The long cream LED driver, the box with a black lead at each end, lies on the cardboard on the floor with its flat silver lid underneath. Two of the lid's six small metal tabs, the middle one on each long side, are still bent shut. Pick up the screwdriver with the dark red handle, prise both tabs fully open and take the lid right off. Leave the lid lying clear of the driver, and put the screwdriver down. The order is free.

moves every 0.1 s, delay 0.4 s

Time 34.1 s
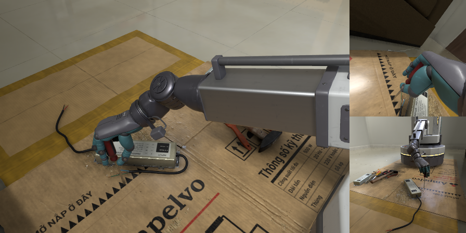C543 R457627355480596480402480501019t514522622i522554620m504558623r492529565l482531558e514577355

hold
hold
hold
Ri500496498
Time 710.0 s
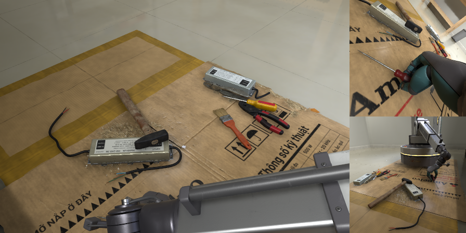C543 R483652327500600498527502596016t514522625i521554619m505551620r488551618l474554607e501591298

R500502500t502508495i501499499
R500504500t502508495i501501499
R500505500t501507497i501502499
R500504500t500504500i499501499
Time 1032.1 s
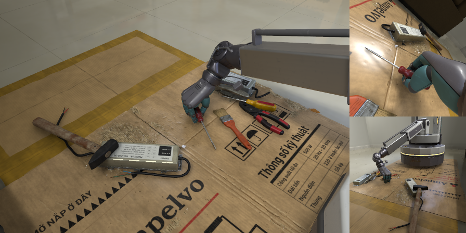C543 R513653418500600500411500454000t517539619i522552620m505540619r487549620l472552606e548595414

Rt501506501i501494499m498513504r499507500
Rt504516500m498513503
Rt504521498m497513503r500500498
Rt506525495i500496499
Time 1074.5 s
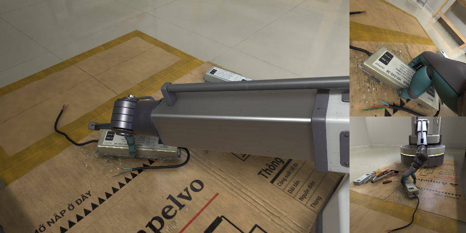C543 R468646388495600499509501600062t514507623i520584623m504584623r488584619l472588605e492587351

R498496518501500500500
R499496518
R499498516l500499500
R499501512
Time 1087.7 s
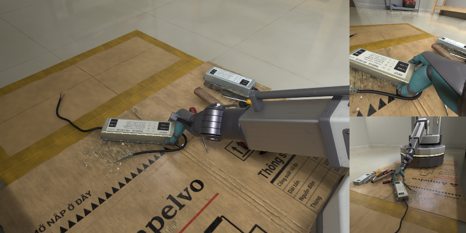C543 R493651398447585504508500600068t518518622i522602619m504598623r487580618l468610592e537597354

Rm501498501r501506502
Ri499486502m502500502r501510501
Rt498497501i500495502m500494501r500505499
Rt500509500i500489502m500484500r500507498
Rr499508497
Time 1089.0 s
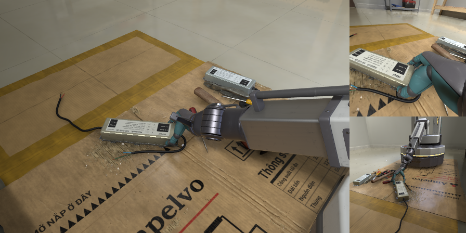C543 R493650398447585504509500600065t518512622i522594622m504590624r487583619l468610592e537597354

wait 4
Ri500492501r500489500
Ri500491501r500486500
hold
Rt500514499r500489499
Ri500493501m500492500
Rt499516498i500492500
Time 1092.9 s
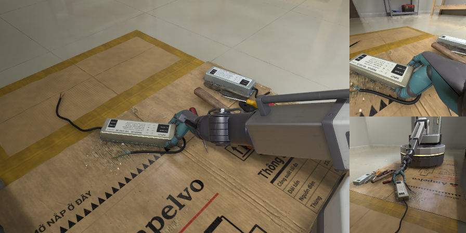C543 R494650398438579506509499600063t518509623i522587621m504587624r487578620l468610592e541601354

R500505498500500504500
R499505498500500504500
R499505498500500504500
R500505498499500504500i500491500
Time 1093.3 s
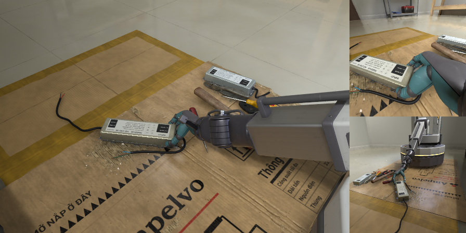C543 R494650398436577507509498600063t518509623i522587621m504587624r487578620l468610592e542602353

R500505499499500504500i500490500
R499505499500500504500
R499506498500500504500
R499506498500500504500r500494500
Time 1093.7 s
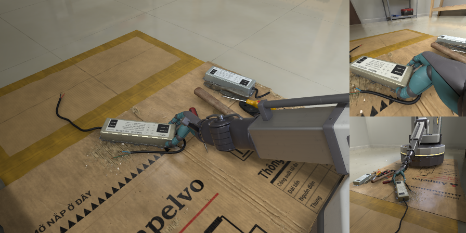C543 R494650398434574509510497599063t518509623i522587621m504587624r487578620l468610592e543604352

hold
R499505499499500503500
R499505499499500503500
hold
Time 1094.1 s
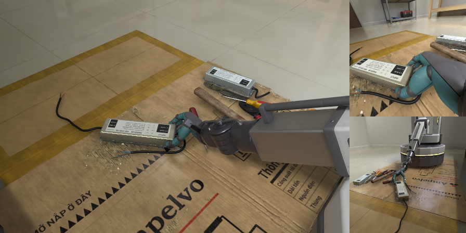C543 R494650398431572511511495599063t519509623i522587621m504586624r488578620l468610592e544605351

hold
hold
hold
R498505499
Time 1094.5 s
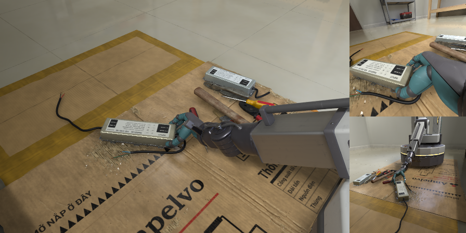C543 R494650398430570512512495599063t519509623i522587621m504586624r488578620l468610592e544606351

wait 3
R498505500498500499500
R497504500497500497500
R496503500497500495500
R496503500497500495500
R496503500497500495500
R497503500498500494500t500518498r500495500
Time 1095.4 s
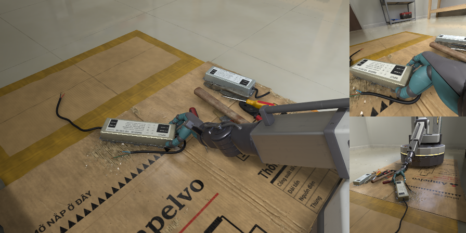C543 R494650398431572512512495599063t519509623i523587621m504586624r488578620l468610592e543605351

R497503500498500494500i500490500
R496503500497500494500
R496503500497500494500
R496503500498500494500t502519498
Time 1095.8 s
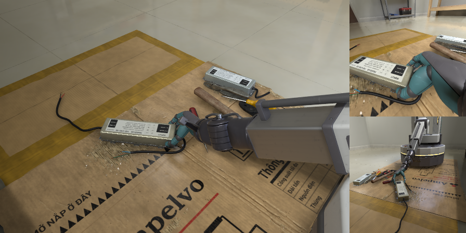C543 R494650398437577509512498599063t517508623i522586621m504586624r488578620l468610592e540602352

hold
hold
hold
hold
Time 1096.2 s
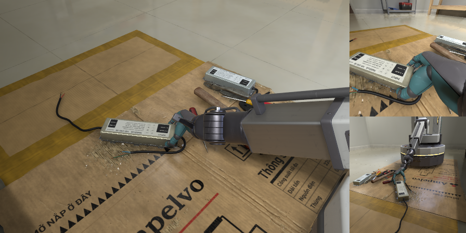C543 R493650398444583507512500599063t517508622i522586621m504586624r487578621l468610592e537599353

Rt498488500i500513499m500514500r500501500
Rt497483499i501519496m500520498r500501500
Ri501519496m501520498r500499500
Rt499492498i501514495m500520495r500499500
Rt501503500i501513494m500514496
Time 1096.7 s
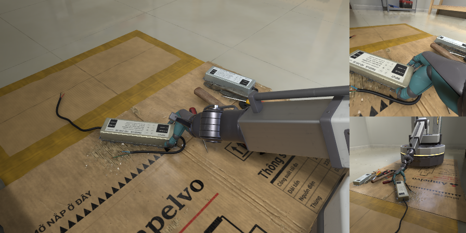C543 R493651398446584507512500599066t517507623i522588621m504588625r487578621l468610592e536599353

Rt501506501i501511494m500510497
Ri501509495m500506499
Rt500503501i501504498m500504500
Rt500502500
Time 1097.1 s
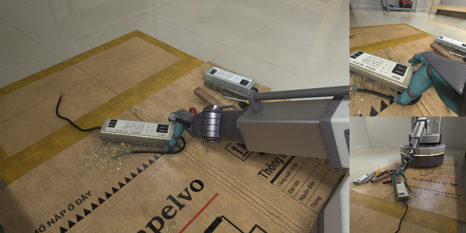C543 R493651398446584507513500599093t515493621i524610616m504614620r487578621l468610592e536599353

hold
hold
R499500500499500498500
R499498500499500495500
R499496500499500494500
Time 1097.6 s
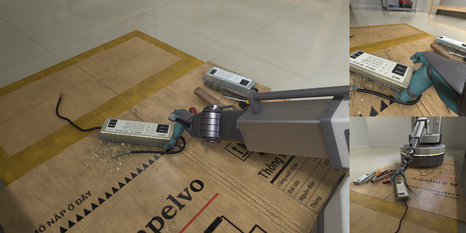C543 R493651398446584507513500599093t516499622i525618611m504621620r487578621l468610592e536599353

R499494500499500495500
hold
R500498500500500499500
hold
hold
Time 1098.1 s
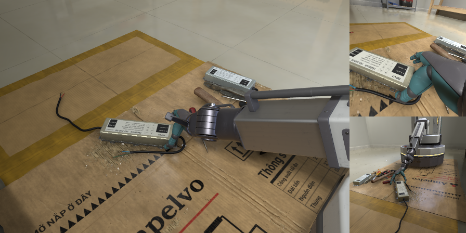C543 R493650398452588506513500599093t516500622i525618611m504621620r487578621l468610592e533595354

Rr500494498
Rr500495499
Rt500499500i499500500m500500499
Ri499500501
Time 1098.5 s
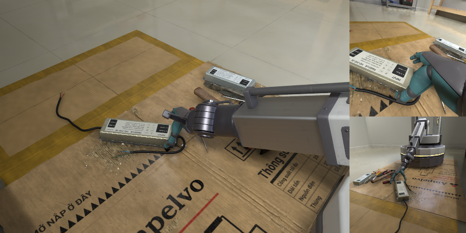C543 R493649398454588506513500599093t516500622i525618611m504621620r487577621l468610592e533594354

Ri498499501m500501499
Rt500499500i499499501
hold
hold
hold
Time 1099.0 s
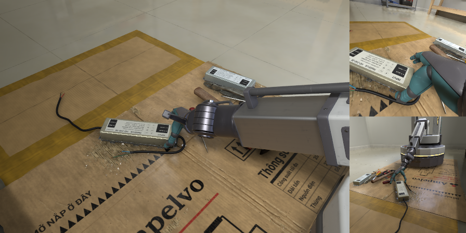C543 R493649398454588506513500599093t516499622i524618612m504621619r488573620l468610592e533594354

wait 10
R500501497500500499500
R499501495500501499500
R499502494499501499500
R499502494499501499500
hold
hold
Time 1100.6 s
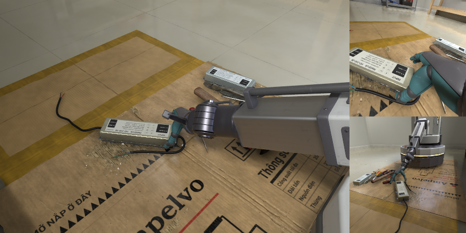C543 R493649397454589506513500599093t515498622i523617613m504622618r488573620l468610592e532595353

hold
Rt502513500i499493504m500492503
Rt501513501
R500500500t501512501m500493502
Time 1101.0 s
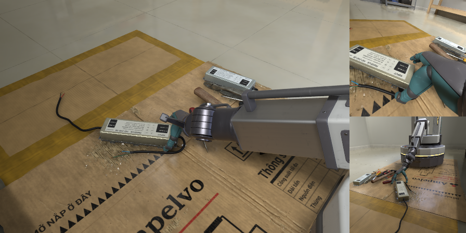C543 R492650396455589506514501599093t516498622i523617613m504622618r488573620l468610592e532595352

Rt501509500
Rt501506499
hold
Rt500503499
hold
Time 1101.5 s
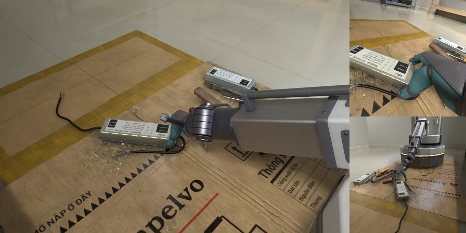C543 R492650396455589506514501599086t517511623i522611616m504614621r488573620l468610592e532594352

hold
R499501499t500501499
R499503498
R499504498
R498503498
R498503499r500501500
R499505499
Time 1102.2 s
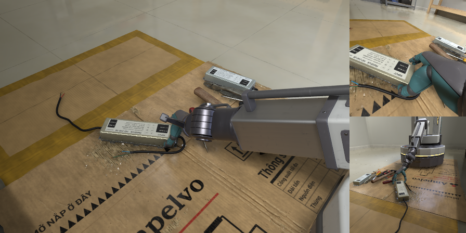C543 R492650395455589506514501599080t517517622i522610616m504613621r488573620l468610592e531595351

hold
hold
Rr499501500
Rr498500501
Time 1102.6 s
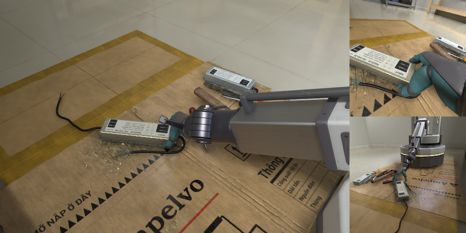C543 R492651395456589506514500599079t518518621i522610616m504613621r488573619l468610592e531596351

Rr497500501
hold
Rt501503499i499492503m500491502r497500501
Rt501507499
Rr498500501
Rt501507499i499490503r499500501
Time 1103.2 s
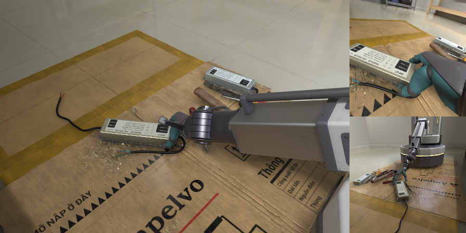C543 R492651395456589507514500599079t518518621i522610616m504613621r487573619l468610592e531596351

Rt500506498r500500501
Rt500503499r500501500
R499505499i498491503r501501500
Rr501502499
Rt499503499i498490503
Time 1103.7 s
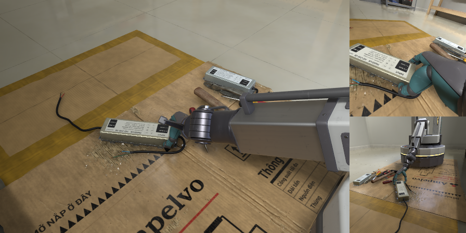C543 R492651395456590507514500599070t518520620i522605619m504604623r488572620l468610592e531596351

Ri498487504r500503499
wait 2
Rt499507501i500488504m500488501r499500502
Rt500509501i500486504r499496502
Rm500489500r500493502
Rm500489499r500494502
Rt500510498i499489503m499487499r500495501
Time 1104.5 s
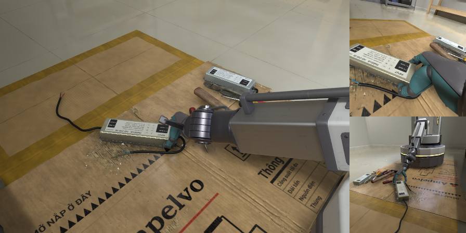C543 R492651395455589506514500599069t518519620i521604619m504602623r488574618l468610592e531596351

Rt500512498m499485499r499497499
R498506497t499510498i499489503m499482499r499501498
hold
Rr500503499
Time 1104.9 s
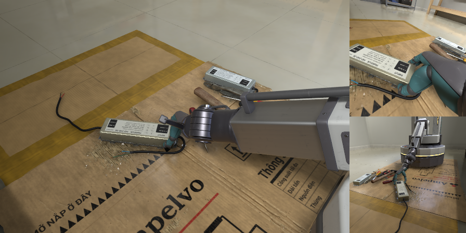C543 R492651395456589507514500599066t518518622i522601620m504596623r488571621l468610592e531595351

Rr501505499
Rt499512498i500489502r501507500
Rr501506500
Rr501504501
Ri499490502r501500502
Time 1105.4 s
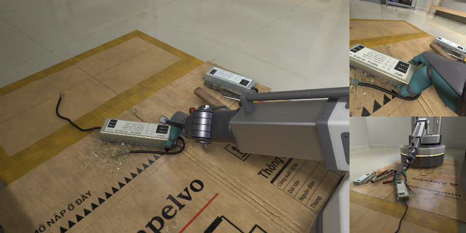C543 R492651395455589506514500599066t518517622i521600620m503594623r487572619l468610592e531596351

hold
Rr500495500
Ri499490502r499494499
Rt497498500i500493502m501495500
Rt498507500i500483503m501484500
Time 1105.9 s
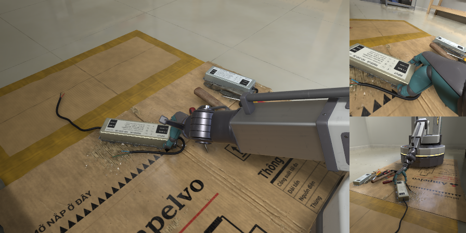C543 R492651395456589507514500599065t519516622i522598620m503594623r488576620l468610592e531596351

Rm501485500
Ri499484502
Rt499512499i499488502m501489500r500499500
Rt499512499i499490501m501489499
Rt499511499i500490501
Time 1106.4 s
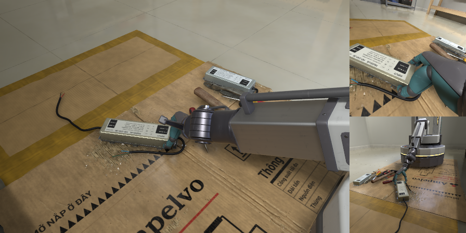C543 R492651395456589507514500599066t518513623i522596621m504591623r487573619l468610592e531596351

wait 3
R499504498500500502500t499510499m501488499
R500505498500500505500t498508500m501487499
R500505497500500506500
R500505497500500506500t498508500
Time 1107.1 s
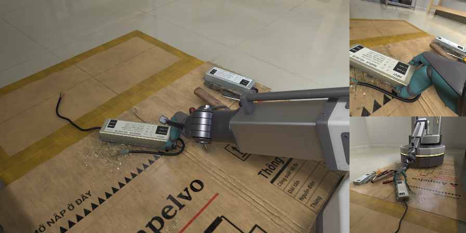C543 R492651395455589506514500599064t518512623i521593622m504590623r488572619l468610592e531596351

R500505498500500506500t498507499m500487499
R500505498500500507500
R500505498500500507500
R499506497500500506500
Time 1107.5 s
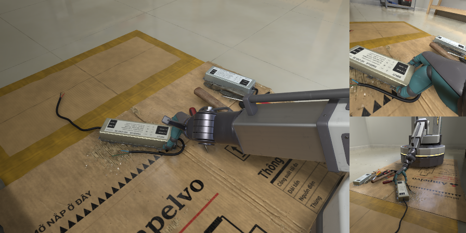C543 R492651395451587507515500599065t518511623i522592622m504589623r488571619l468610592e533597350

R499506497499500505500
hold
hold
hold
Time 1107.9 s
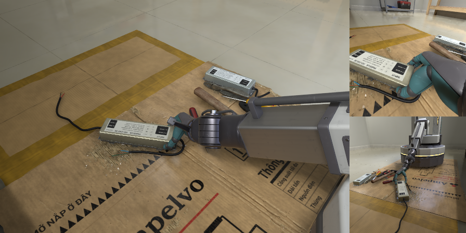C543 R493651395445583509515499599065t518510623i522591622m504588624r488570618l468610592e536599350

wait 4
R498505498499500504500
R499505497499500507500
R499504497499499508500
R499504497499499509500i500492501
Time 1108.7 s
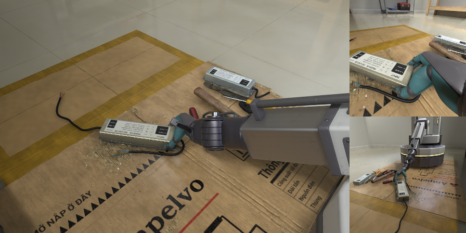C543 R493651395443582509515499599065t518510623i522591622m504588624r488570618l468610592e537599350

R499504498499500509500t499507500i499490501m500487499
R498504497499500508500i499488501
Rt499507500i499488501m501486499
Rt500507500
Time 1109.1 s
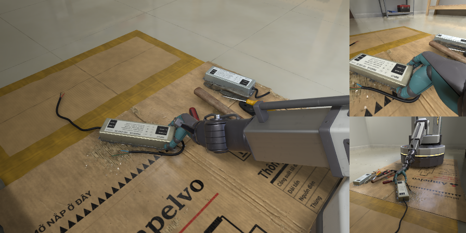C543 R493650395437577510515499599065t517510623i522591622m504588624r488570618l468610592e540601349

hold
R497504498499499502500
hold
hold
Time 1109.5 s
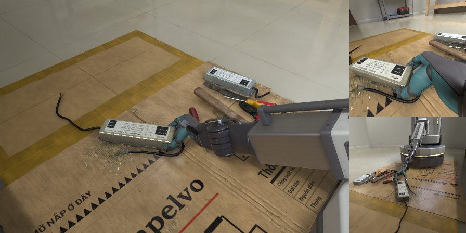C543 R493650395433573511515499599064t516509623i522589623m504587624r488569618l468610592e541602349

hold
hold
hold
hold
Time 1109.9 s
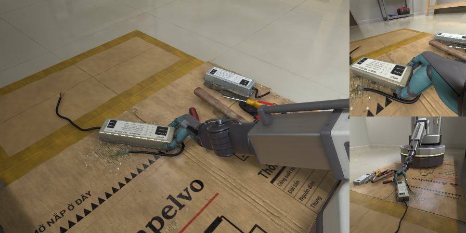C543 R493650395433573511515499599064t517508624i522588623m504586624r488568618l468610592e541602349

hold
R496503498498500499500
R496503498498499496500
R496502498498499495500
R495501499498499495500
R495501499499500494500t499507500m501487499
R496501499499499495500
R497501498499499497500i500490500r500501500
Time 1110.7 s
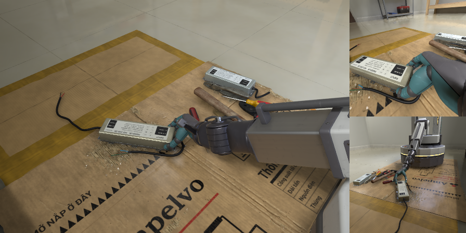C543 R493650395437577510515500599064t517508624i522588623m504586624r488568618l468610592e540600349

Ri500490500m500488498r500501500
Ri500489500
hold
Rt497492500i500505500m500508500r500508501
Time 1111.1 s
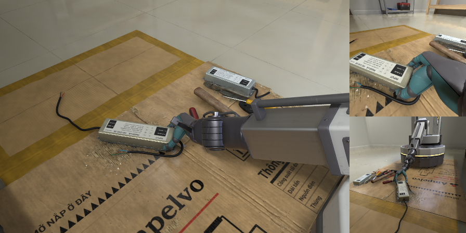C543 R492650395442581508515500599064t517506624i521585623m505584624r487570619l468610592e537598350

Rt496484498i500519496m500519499r500517501
Rt495481497i501519496m501520499r501519501
Rt498491498i501518495m501520497r502518499
Rt500502500i501517493m500517496r500503499
Rt501507501m499514497r499495500
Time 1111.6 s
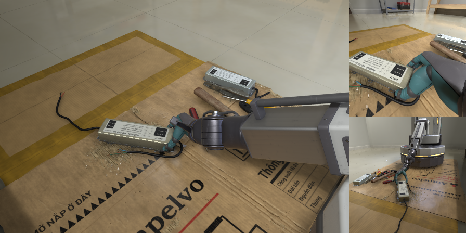C543 R492650394442581508515501599076t515498624i521590622m504589624r487576620l468610592e537598349

Rm499510498r499492500
Rt500503500i500502499
hold
Rr500499500
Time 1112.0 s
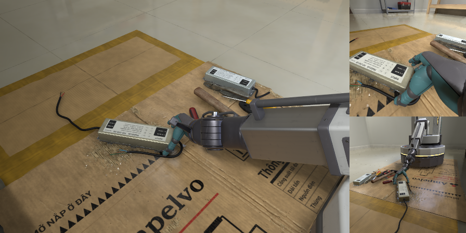C543 R492650394442581508514500599093t513492622i522613615m505613621r488589619l468610592e537598350

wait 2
R504494500
R509488499
R512483499500500499500
R512480499500500497500
R513475500499500492500
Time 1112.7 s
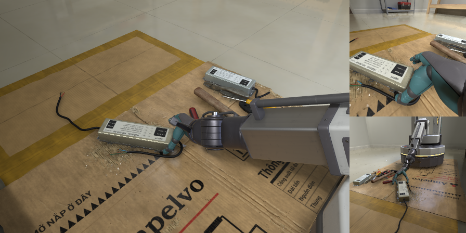C543 R492650394442581508514500599093t513495622i522615614m504618620r488583619l468610592e537598349

R513471500498500489500
R513469500498500487500
R513469500498500486500
R513468500498500486500
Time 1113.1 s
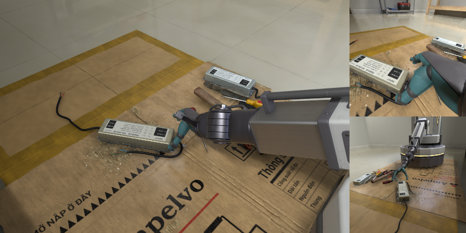C543 R497643394445583508514500599093t513495622i522615614m504618620r488583619l468610592e541589349

R512469500498500487500
R509476500499500489500
R506484500499500492500
R503492501
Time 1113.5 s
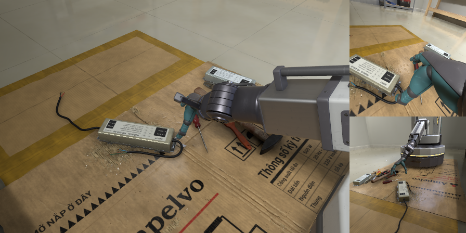C543 R503630394461592505515501599093t513495622i522615614m504618620r488583619l468610592e540573349

R501497501
hold
hold
hold
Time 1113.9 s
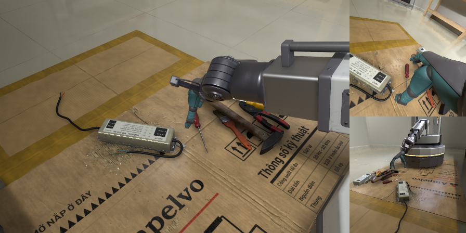C543 R507621393474597503515501599093t513495622i522615614m504618620r488583619l468610592e538565349

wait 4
Rt501505500i499494503m500494502r500506500l501497502
Rt501508499i499487505m500484504r500507500l503491506
Rt501507500i499487506m500482505l501492506
Ri500489504m500485503r500503500
Ri500492503m500489500l500494504
